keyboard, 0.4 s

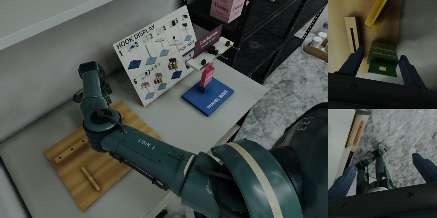R 595 386 516, -1 100 -4, 100 1 -9, 110. L -260 694 513, 0 100 1, -52 0 85, 67. Base. Camera 756, -2 81 58, 100 2 0

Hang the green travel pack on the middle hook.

L> x6
